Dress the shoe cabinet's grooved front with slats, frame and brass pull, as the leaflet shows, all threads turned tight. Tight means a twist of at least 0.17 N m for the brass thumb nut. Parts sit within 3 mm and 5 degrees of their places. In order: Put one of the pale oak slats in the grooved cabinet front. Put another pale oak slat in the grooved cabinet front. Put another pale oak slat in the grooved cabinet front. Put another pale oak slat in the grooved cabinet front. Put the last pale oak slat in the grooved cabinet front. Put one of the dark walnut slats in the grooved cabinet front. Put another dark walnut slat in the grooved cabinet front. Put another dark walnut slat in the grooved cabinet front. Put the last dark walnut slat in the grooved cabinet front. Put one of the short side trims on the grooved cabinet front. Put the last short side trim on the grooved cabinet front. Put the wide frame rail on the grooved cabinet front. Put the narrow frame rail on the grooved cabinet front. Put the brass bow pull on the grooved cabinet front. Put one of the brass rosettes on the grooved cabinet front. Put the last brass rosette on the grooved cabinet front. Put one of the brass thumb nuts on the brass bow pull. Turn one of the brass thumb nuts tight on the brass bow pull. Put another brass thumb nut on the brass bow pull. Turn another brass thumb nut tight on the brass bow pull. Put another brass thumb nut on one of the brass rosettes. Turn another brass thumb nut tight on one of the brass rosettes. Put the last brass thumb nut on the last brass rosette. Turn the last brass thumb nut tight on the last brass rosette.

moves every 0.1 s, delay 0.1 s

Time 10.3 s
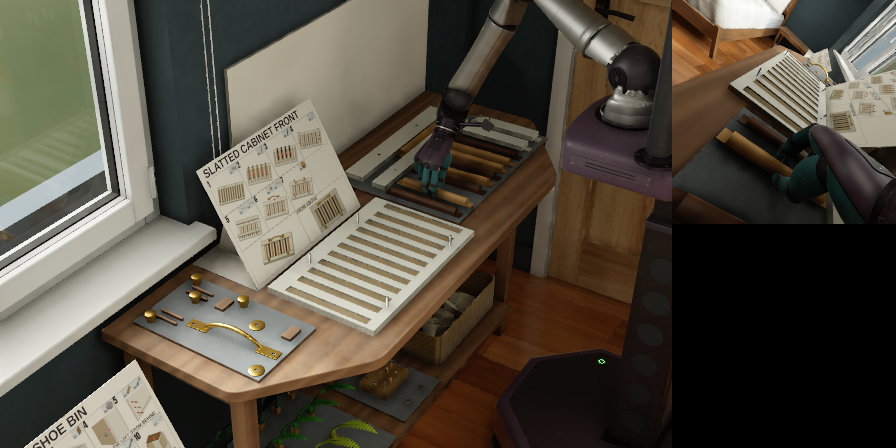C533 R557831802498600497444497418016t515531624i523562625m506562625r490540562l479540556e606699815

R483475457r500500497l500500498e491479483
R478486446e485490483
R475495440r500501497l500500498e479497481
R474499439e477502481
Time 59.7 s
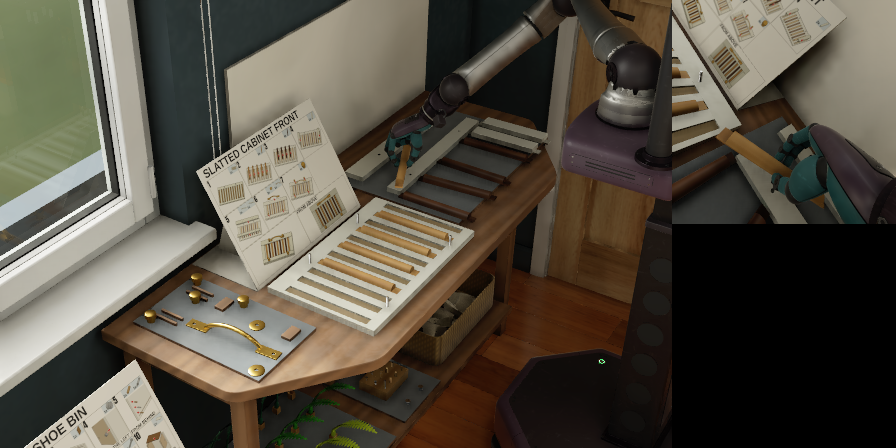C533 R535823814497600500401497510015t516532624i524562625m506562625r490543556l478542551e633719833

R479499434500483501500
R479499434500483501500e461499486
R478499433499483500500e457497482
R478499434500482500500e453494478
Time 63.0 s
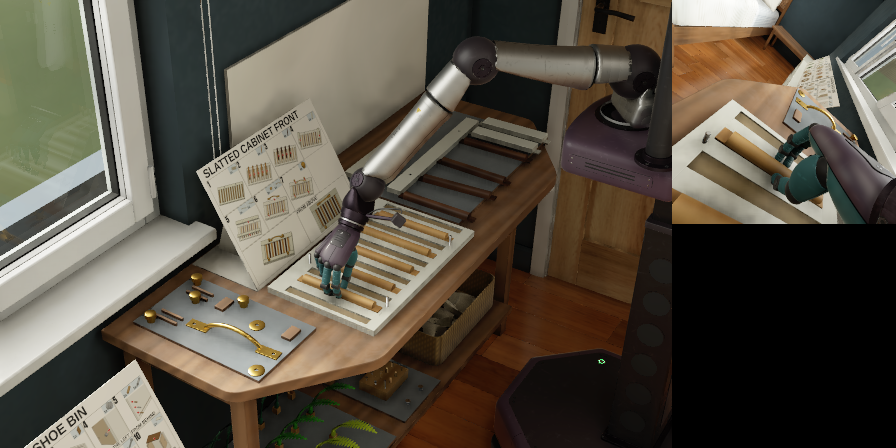C533 R496833698495600499444496418015t516531624i524561625m506561625r490543556l478542551e568717738

hold
R501500500t500504499i499498499m500499499
R501499500t500501500i500500501m500499500
R501498500t500498500i500502500m500502500
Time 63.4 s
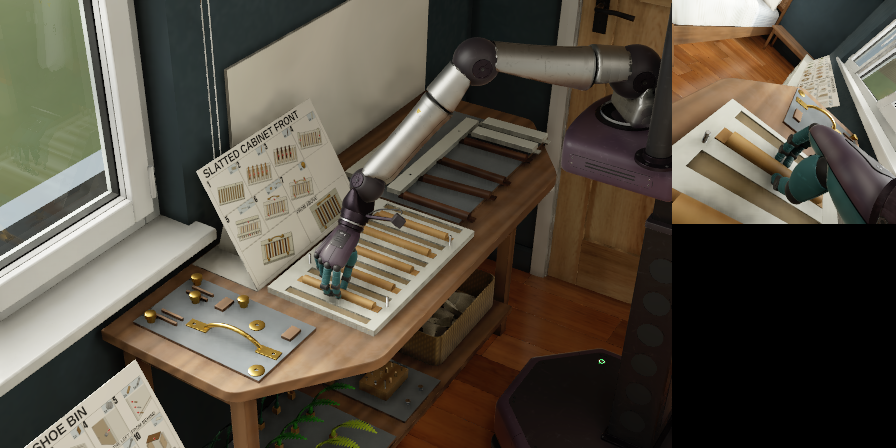C533 R496833698495600499444497418016t516531624i523562626m506562625r490543556l478542551e568717737

R502496500t500498500i500502500
R504488502t500498500m500502500
R507479508
R516476522i500502500m500501500r500498503l501498502
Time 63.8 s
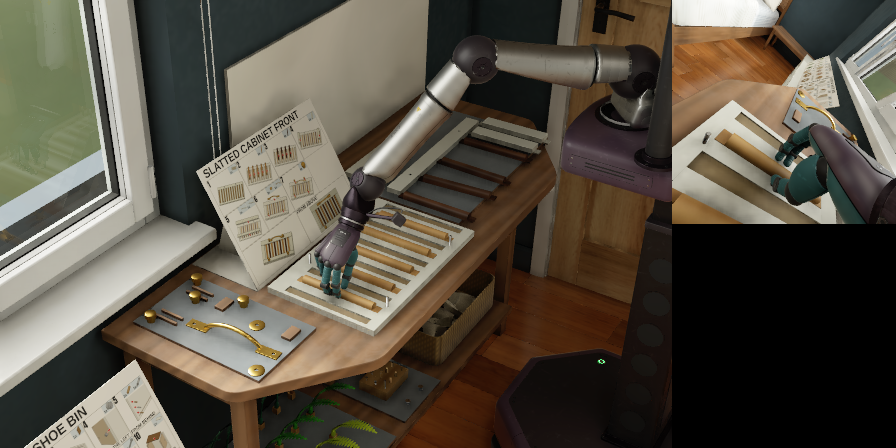C533 R496831698494600499444496417020t516529624i523564626m506564625r490543556l478542551e569713738

R526480538t499500500m500501500r500497504l500499503e505467537
R535488550500500499500m500501500r500498507l501498506e506471551
R539494556t499500500l500500504
R540498557499500499500r500500504l500500502
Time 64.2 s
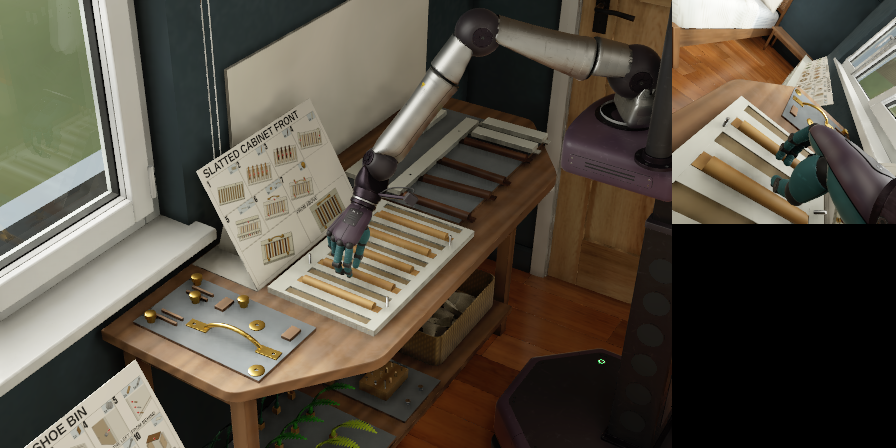C533 R506826713495600499443497418021t515529624i523565626m506565625r490540563l479540556e571703753

R540499558l500500502
R541500558499500499500r500500502
R541500558r500500502e518489552
R541500558l500500501e519491548
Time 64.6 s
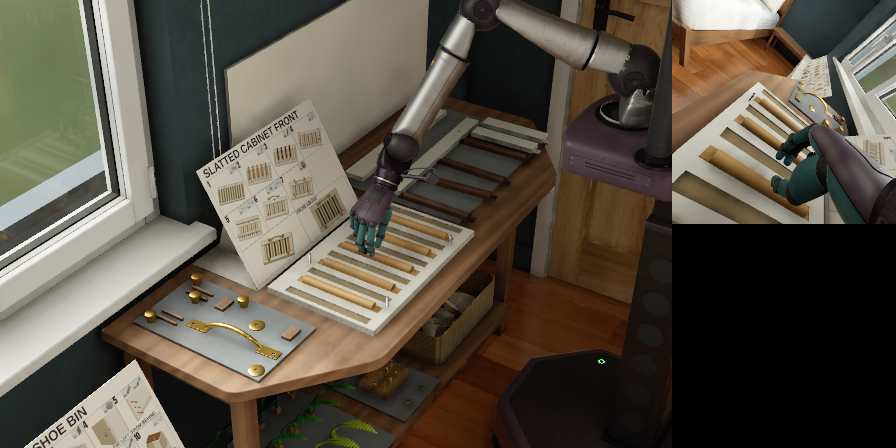C533 R519826732495600499443496418022t515529624i523565626m506565625r490540565l478540558e576698772

R540499558499499499500e521491545
R541500558l501500501e521492539
R541500558e522492536
R541500558500500499500l501499501e523492533
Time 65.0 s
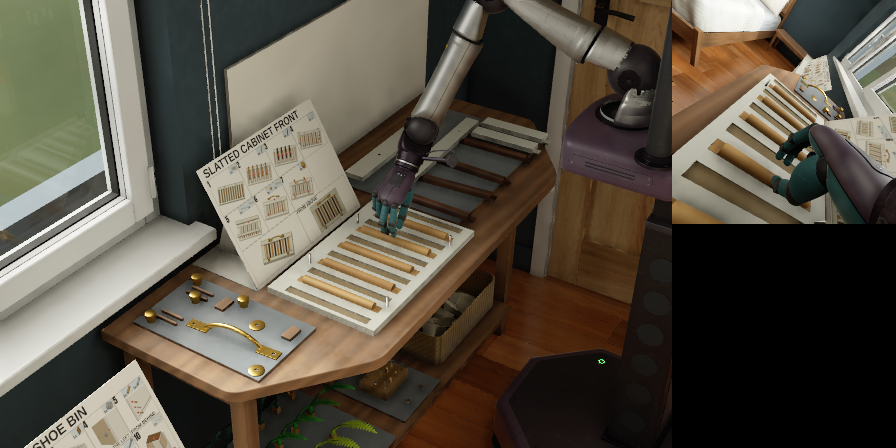C533 R532826752496600498444496417022t515529624i523565626m506565625r490540566l479540559e583695787

R540499558e523493531
R541500558e523494529
R540500558499500499500e522495527
R539500557e521497524
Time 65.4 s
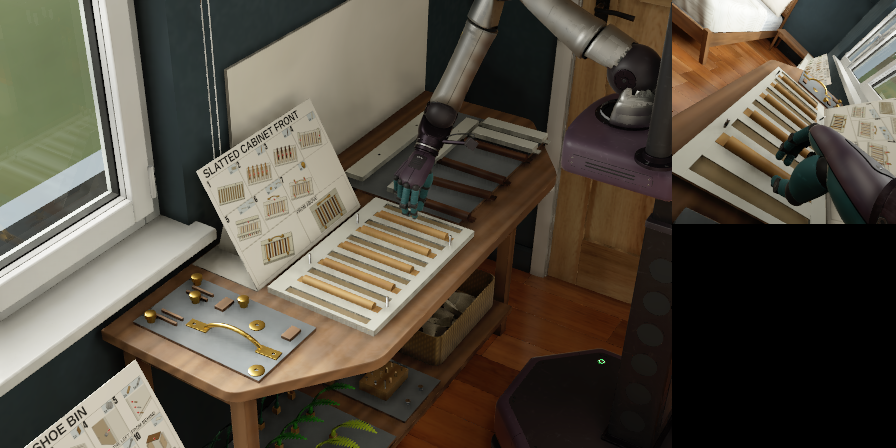C533 R547826774496600497444496417022t515529624i523565626m506565625r490540566l479539560e591693798

R537502554e519500522
R530508542e513506518
R521513528500500499500e507512515
R511512514
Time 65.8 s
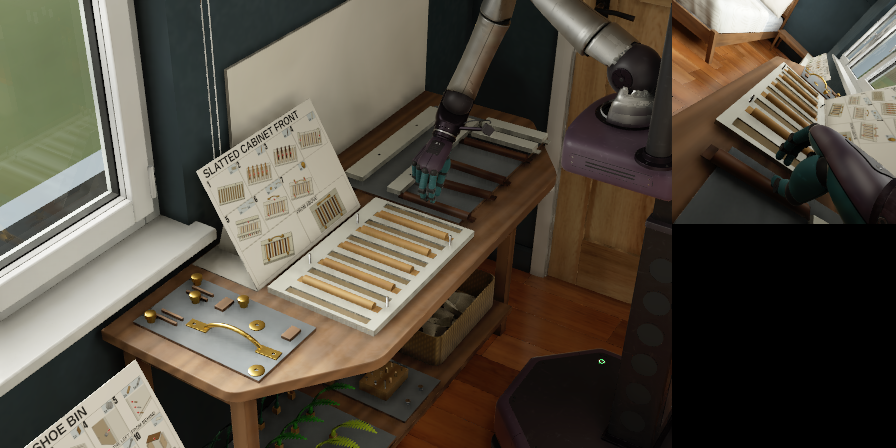C533 R556828786497600497444496417022t515529624i523565626m506565625r490540566l479539560e597694805

hold
hold
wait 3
R500500499
hold
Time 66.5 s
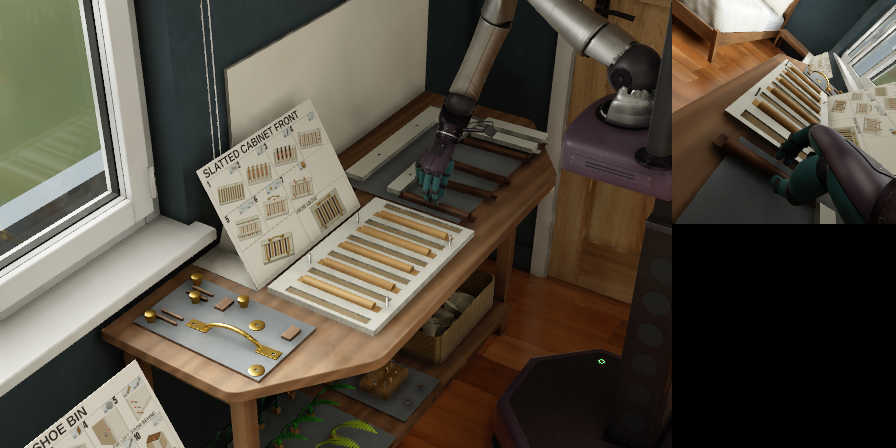C533 R557830788498600497444496417022t515529624i523565626m506565625r490540566l479539560e597696806

hold
R501505500
R501510500
R501514500500500499500
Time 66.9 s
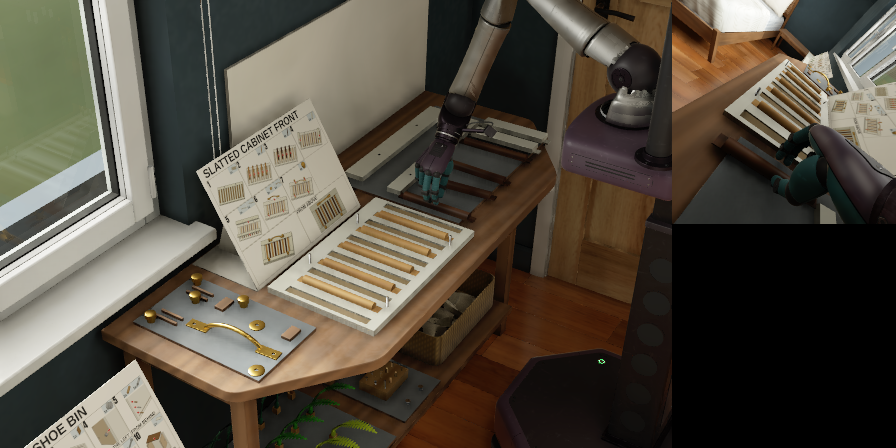C533 R556831788498600497444496417022t515529624i523565626m506565625r490540566l479539560e596697806

R501514500
R501510500
R502505500500501500500
hold
